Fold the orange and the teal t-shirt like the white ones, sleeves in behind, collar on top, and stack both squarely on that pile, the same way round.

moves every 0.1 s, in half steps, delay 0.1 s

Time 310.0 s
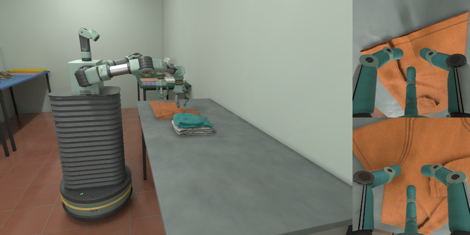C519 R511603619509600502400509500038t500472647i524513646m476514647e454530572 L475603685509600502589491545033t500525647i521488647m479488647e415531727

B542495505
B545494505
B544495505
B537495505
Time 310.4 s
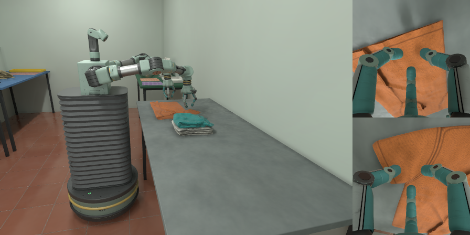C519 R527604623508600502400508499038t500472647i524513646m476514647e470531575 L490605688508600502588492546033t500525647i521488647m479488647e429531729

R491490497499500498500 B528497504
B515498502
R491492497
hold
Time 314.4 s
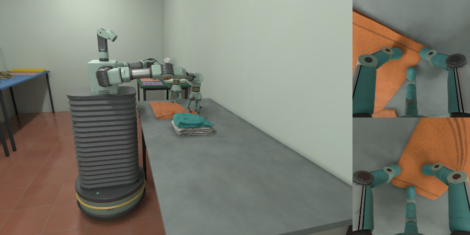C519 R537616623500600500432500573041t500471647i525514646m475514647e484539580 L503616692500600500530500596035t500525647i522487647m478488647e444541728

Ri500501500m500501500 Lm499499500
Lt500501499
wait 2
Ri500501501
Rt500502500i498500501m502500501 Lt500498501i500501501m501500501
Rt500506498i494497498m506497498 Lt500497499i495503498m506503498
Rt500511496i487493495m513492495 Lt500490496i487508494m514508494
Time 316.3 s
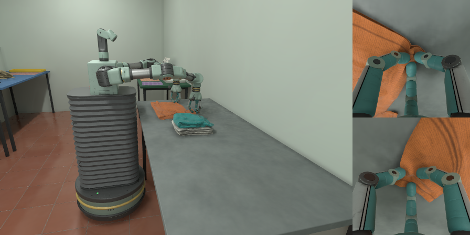C519 R538617623500600500432500573021t500481645i516509645m484509645e484540580 L503617692500600500530500596008t500515644i509495643m491495643e444542728

Rt500508497i489494495m511494495 Lt500500501i501500501m500500501
Rt500510495i487493493m512493493 Lt500497499i497502499m503502499
Rt500509496i488493494m511494494 Lt500495499i495503498m505503498
Lt500491496i489506494m511506494
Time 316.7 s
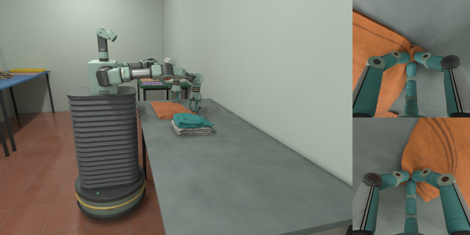C519 R537617623500600500432500573003t500489643i508504642m492504642e484540580 L503617692500600500530500596008t500514645i509495644m491495644e444542728

Rt500510495i487493491m513493492 Lt500489494i486508491m514508491
Rt500515492i481490486m519490487 Lt500488493i484509489m516509489
Rt500516491i479489485m520489486 Lt500486493i481511487m518509487
Rt500517490i478488483m522489484 Lt500483490i477513482m521510484
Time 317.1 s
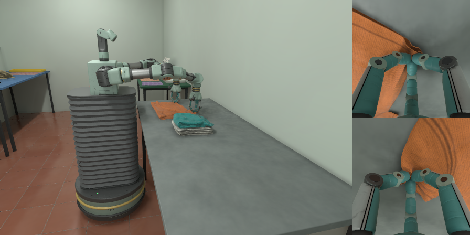C519 R537617623500600500432500573002t500489643i507504643m492504642e484540580 L503617692500600500530500596000t500510643i508496643m494499642e444542728

Rt500518489m522488483 Lt500483489i476514481
Ri477487482 Lt500482489m520509484
hold
Rm523488483
Lm520510484
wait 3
R496494499 L497496499
R495492497 L497492499
R493488498m523488482 L496490499
R492486496 L496488499
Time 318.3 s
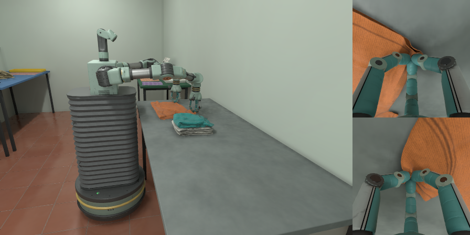C519 R537616623500600500432500573002t500490643i507504643m493503643e484539580 L503616692500600500530500596000t500509643i506495643m496499641e444542728

R493482498 L495488497
R491482497499500498500 L495486497501500497500
R491482497 L495486497501500496500
R488480495501500497500 L496486499500500494500
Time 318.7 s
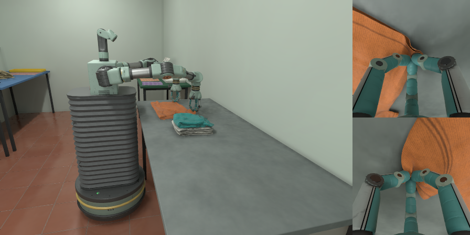C519 R537614623500600500432500573001t500490643i507504643m493503643e483537579 L502615692500600500530499596000t500509643i505494643m496500641e443541728

R488478495501500497500 L493486498
R484476495501500497500 L493486498501500496500
R480474496501500497500 L491484497503500495500
R477472493 L491484497503500495500
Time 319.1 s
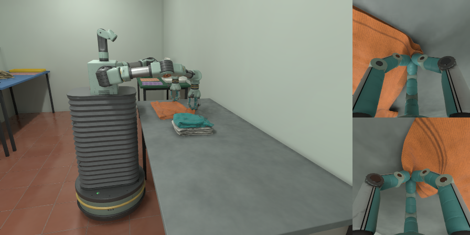C519 R535611623501600500432501573001t500490643i507504643m493503643e483534576 L502613692503600500530499596000t500509643i505494643m496500641e442540730

R474470491501500497500 L491484497503500495500
R470468491 L491484497501500496500
R466466492501500496500 L489484497500500494500
R463466491 L487484498500500494500
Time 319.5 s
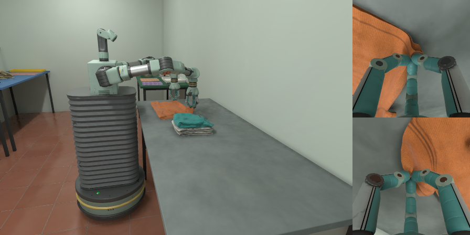C519 R532607622503600501432501573001t500490643i507504643m493503643e482529571 L501611692506600502529496595000t500509643i505494643m496500641e441538731

R461466489501500496500 L484486497502500493500
R458466488501500496500 L484486497502500493500
R456464489501500496500 L484488495502500493500
R454462487501500496500 L484488495502500493500i478516481
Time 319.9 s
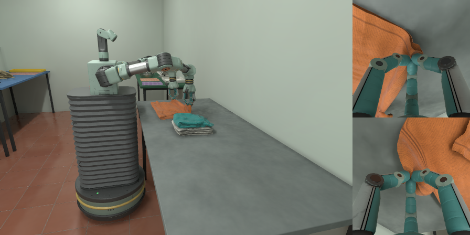C519 R526602620505600501432503573001t500490643i507504643m493503643e481523565 L499609691510599502529495595000t500509643i505494643m496500641e439537733

R450464489501500496500 L484488495502500493500
R450466487 L482488495502500493500
R448474487501500496500 L482490495502500493500
R450482487 L481494493502500493500
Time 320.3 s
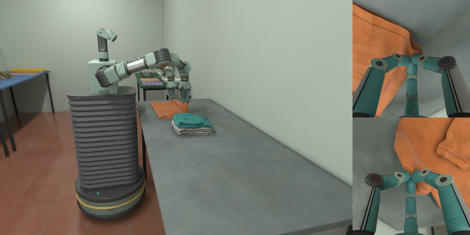C519 R518596618508600502432505573001t500490643i507504643m493503643e478517559 L497607691514599503529493595000t500509643i505494643m496500641e437536735

R450494487503500495500 L481498493502500493500
R450506487503500495500 L479500494501500491500
R450518487502500493500 L480502496501500491500
R452524488502500493500e496500480 L479506494501500491500
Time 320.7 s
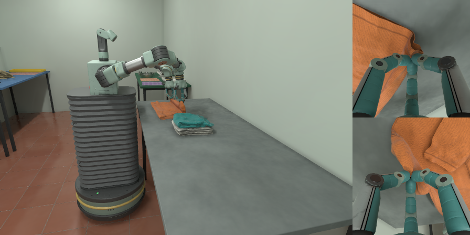C519 R510595616511599503432506573001t500490643i507504643m493503643e476514553 L494607690518598505529490595000t500509643i505494643m496500641e435535737

R454528487502500493500 L480508496502500493500
R458530488502500493500 L480508496502500493500
R463528489502500493500 L482506497502500493500
R466526492500500494500 L484506495501500491500
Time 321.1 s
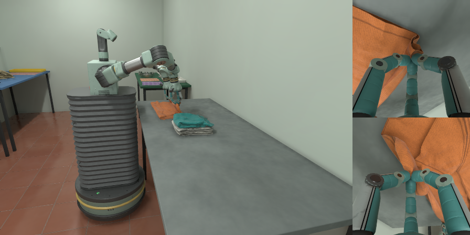C519 R503599615515599504433508573001t500490643i507504643m493503643e475514550 L491608689523597505528488595000t500509643i505494643m496500641e434536739

R470522493500500494500 L486506496501500491500
R473520494502500493500 L486506496501500491500
R475518493502500493500 L489504497501500491500
R477516493503500495500 L489504497501500491500
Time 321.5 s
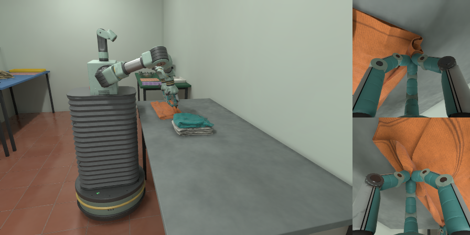C519 R498604613519598504433510573001t500490643i507504643m493503643e476516548 L489610689527596506528486595000t500509643i505494643m496500641e432537741

R479516494503500495500 L491504497502500493500
R482514495503500495500 L491504497502500493500
R484514497502500493500 L492504496502500493500
R484512497500500494500 L491504497501500491500
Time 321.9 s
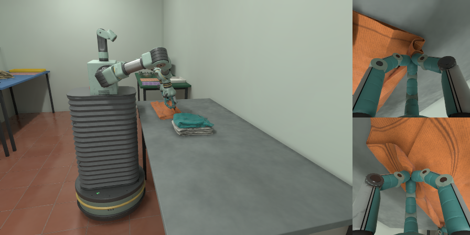C519 R495607613522597506433511574001t500490643i507504643m493503643e476517547 L488611688531595507527484595000t500509643i505494643m496500641e432538741

R486512496500500494500 L493504498501500491500
R486512496500500494500 L491504499501500491500
R489510497502500493500 L493502498502500493500
R489510497502500493500 L493502498504500492500
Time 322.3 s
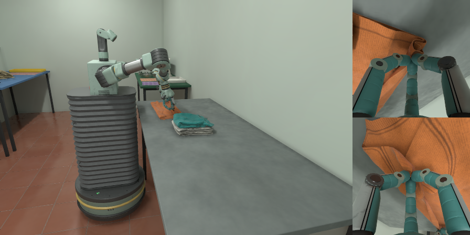C519 R493609612526596506434513574001t500490643i507504643m493503643e476518547 L487612688536593508526482595000t500509643i505494643m496500641e431539742

R491508499 L495502497504500492500
R491508497501500496500 L495502497501500491500
R493504498501500496500
hold
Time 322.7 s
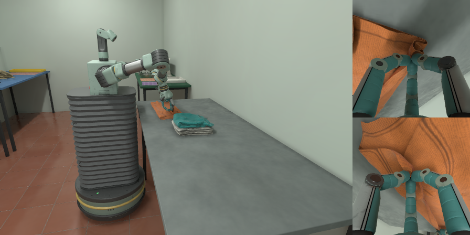C519 R492611612529596507434515574001t500490643i507504643m493503643e477519547 L486612688540591509525479594000t500509643i505494643m496500641e431540742

hold
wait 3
R500498500 L498498501
hold
hold
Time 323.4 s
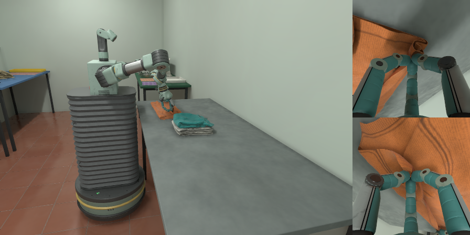C519 R492611612530595507434516574001t500490643i507504643m493503643e477520547 L486613688541591509525479595000t500509643i505494643m496500641e431540743

L500498500
Le504494494
hold
L498496501502500499500
hold
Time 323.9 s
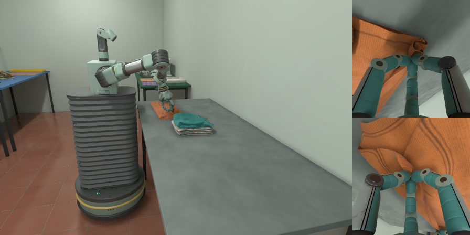C519 R492611612530595507434516574001t500490643i507504643m493503643e477520547 L486613688541591509525479595000t500509643i505494643m496500641e431540743

R496498499 L496498499
R491500499
R487500498 L493498498
R484500497 L493498498
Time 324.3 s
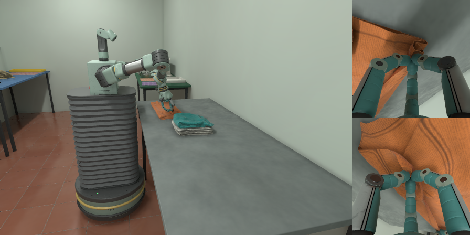C519 R492611612530595507434516574001t500490643i507504643m493503643e477520547 L486613688541591510525478594000t500509643i505494643m496500641e431539742

R486498496 L493498498
R488498495e502514493 L493498498
R491498497e503518491 L493498498
R491498497501500502500 L493498498499500503500
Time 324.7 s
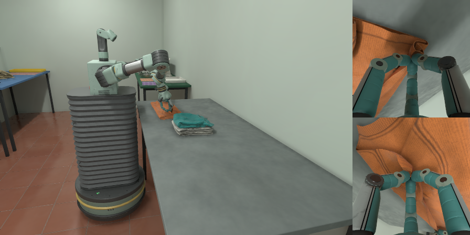C519 R490612611530595507434516574001t500490643i507504643m493503643e477520547 L485613688541591510525478594000t500509643i505494643m496500641e431539742

R493496498499500503500t500516491i480489485m520490485 L495496497499500504500t500486492i482513486m517507489
Rt500514492i482490487m518491487 L496496499498500507500t500488494i485512489m514506492
R496496499499500503500t500513493i483491488m516492489 L496496499t500489494i487511490m512505492
R496494499t500506497i491495495m509496495 L496496499497500505500t500495498i494506496m505500498
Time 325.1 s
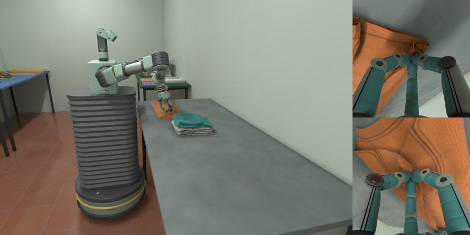C519 R488612611529595506434515574001t500490644i507504643m493503643e477522546 L485613688539591509525479595000t500509644i505494643m496500642e431539742

R496494499499500504500t500495502i504503502m496503502 L496496499499500504500t500505501i506500501m493494503
R495494497t500491503i509506504m491506504 L496494499498500507500t500508502i511497503m489491504
R496494499499500504500t500487503i513508503m487509504 Lt500511502i513495503m487490504
R496494499 L497494499498500507500t500507502m491494503
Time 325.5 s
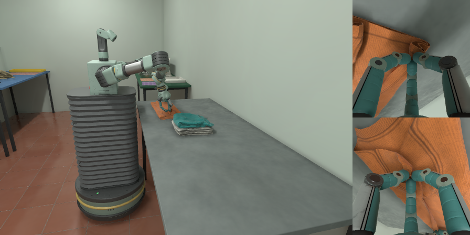C519 R488611611527596506434514574008t500486645i510506645m490505644e477521546 L484613688536593508526481595007t500513645i509494645m491496644e431539742

R496494499499500504500i507504501m493504501 L497494499t500506501i507496501m493496501
R497494499t500497500i504502500m496502500 L497492499500500506500
R497494499t500496500i505503500m496502500 L497494497500500506500t500505500i504498500m495497500
R497492499499500503500 L497492499500500506500
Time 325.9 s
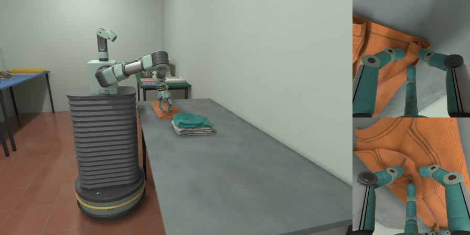C519 R487611611525597506434513574032t500476647i521512647m479512647e477521545 L484612688533594508527483595028t500522647i519489647m481489646e431538742

R497492499499500504500 L497494499498500507500
R500492500499500509500 L500492500497500511500
R503492501498500513500 L499492498497500516500t500501500i501499500
R504490501497500516500 L501488497495500518500
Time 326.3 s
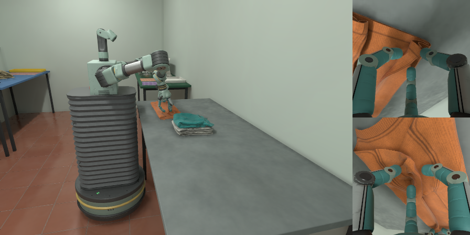C519 R487610611523597505433512574039t500473647i524514647m476514647e477521545 L483611687529595507527485595035t500525647i522488647m478487647e431538742

R505488503495500518500t500499500m499501500 L501488496495500518500i501499500m499500500
R505486503495500518500 L503486497495500518500
R506486504495500516500 L503484495496500520500t500501500i501500500
R508484504497500516500 L504484494496500520500
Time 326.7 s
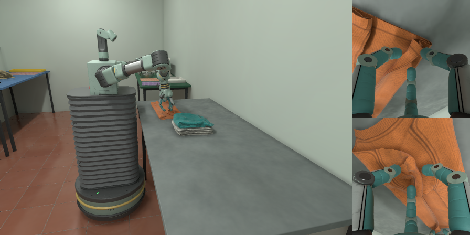C519 R488608611513599503432507573040t500472647i525514647m476514647e477520546 L484610687519598505529490595037t500526647i523487647m477487647e433536740

R509484503497500516500 L504482492496500520500i501500500m499499500
R511482503497500518500 L504482494495500518500
R512482505497500516500 L504480494495500518500
R513482506497500516500 L504480494495500518500
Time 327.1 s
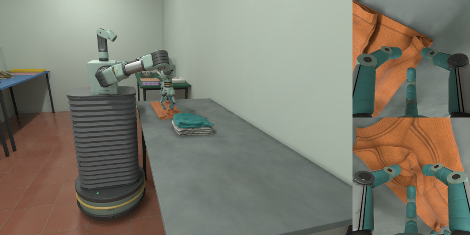C519 R490606612504600501432502573041t500472647i525514647m475515647e477520547 L484608686507600502529496595038t500527647i523487647m476486647e435535737

R513482506497500516500 L506480492495500518500t500501500i501499500
R514480506495500518500 L506480492496500520500
R512482505497500516500 L506482492497500516500
L503486495497500511500
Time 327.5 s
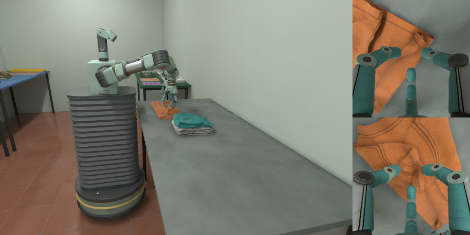C519 R492604613494600499432497573041t500472647i525514647m475515647e477520550 L485605685496600499530502595040t500528647i524486647m476486647e438533734

hold
hold
hold
hold
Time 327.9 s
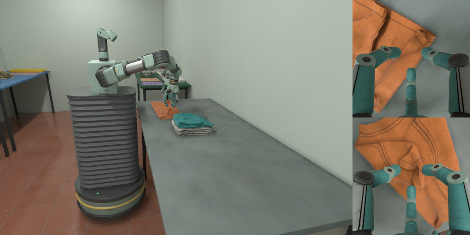C519 R493602613490599498432495573041t500472647i525514647m475515647e478520551 L486603684491600498530504595040t500528647i525486647m476486647e439532732

R509500508499500509500t500499500i501501500m499500500 L503502484499500509500
R516502516495500518500t500498500 L510504465495500518500
R522506522493500525500 L514506451494500527500
R522508522492500528500i501500500m499501500 L516506451493500530500
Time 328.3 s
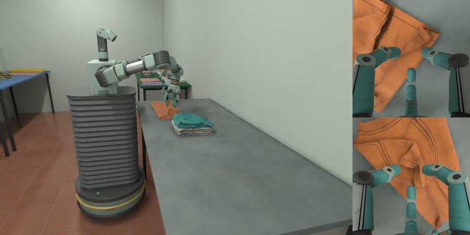C519 R494602615484599496433492573042t500470647i525515647m475515647e479521553 L486604681485599497529507595040t500528647i525486647m476486647e441533730

R519508521494500527500i501500500 L511508456493500530500
R514508519494500527500t500499500m499501500 L509508463492500528500
R511510513494500527500 L506510473494500527500
R507512510493500525500 L505510482494500527500
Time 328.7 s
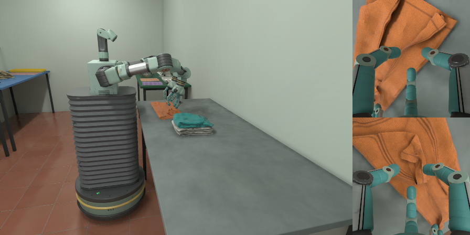C519 R498604618468595493435484574044t500469647i526515647m474515647e481525564 L489605674469595493527516595040t500528647i525486647m476486647e449535719

R504516505495500518500 L503514489
R501518502 L500518494497500511500
R497522499 L497520497
R496522499 L495522497500500500500
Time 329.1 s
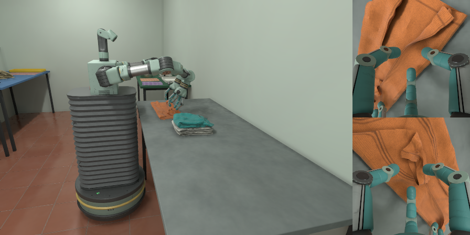C519 R498607619459591490437479574045t500469647i526515647m474516647e483530571 L489608672459591491525521594040t500528647i525486647m476486647e453539711

R496520499 L497520499
R496516501 L498516501
R496508499 L497508503
R493502498 L493502504
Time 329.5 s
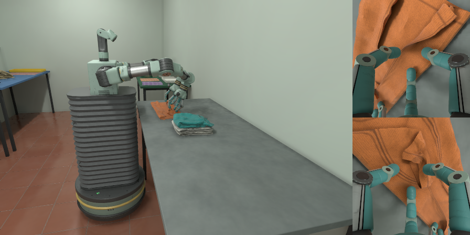C519 R498611619459591490436479574045t500469647i526515647m474516647e483532571 L489612672459591491525521594040t500528647i525486647m476486647e453541711

R488498495 L490498507
R482496495 L487498511
R477498495 L486496515
R473498494 L483498518
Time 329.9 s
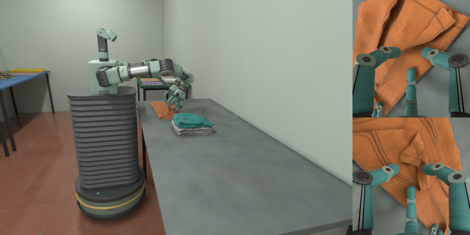C519 R496611618459591490436479574045t500469647i526515647m474516647e483532570 L488612673459591491525521594040t500528647i525486647m476486647e452541713

R470498493 L483496520
R468496491 L483498518
R466496492 L485496519
R466496492 L487498517
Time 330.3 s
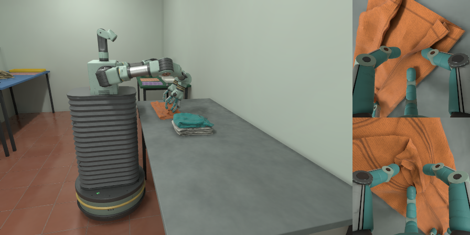C519 R492611617459591490436479574045t500469647i526515647m474516647e483531567 L486612677459591491525521594040t500528647i525486647m476486647e451541716

R464498493 L487498519
R466498492e498496488 L487498519
R465498490e499496490 L487498519
R468498491e498496486 L488496516
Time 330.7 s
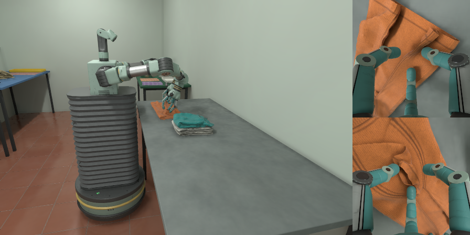C519 R487611616459591490436479574045t500469647i526515647m474516647e482530563 L484612680459591491525521594040t500528647i525486647m476486647e449541719

R468498491e498498488 L488498516
R471498495 L488498514
R480498496 L488498510
hold
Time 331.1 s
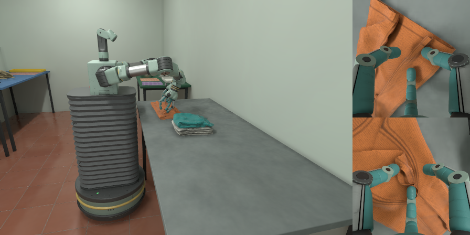C519 R482611615459591490436479574045t500469647i526515647m474516647e482529561 L482612682459591491525521594040t500528647i525486647m476486647e447540722

hold
L498498501
R497498499
hold
R496498499
R489496497 L492498502
R477496495 L485498507
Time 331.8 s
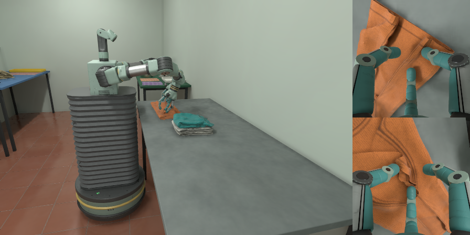C519 R481611615459591490436479574045t500469647i526515647m474516647e482529560 L482612683459591491525521594040t500528647i525486647m476486647e447540723

R470496493 L480498511
R466498492 L476496510
R464498493 L475496508
R464498493 L474496504
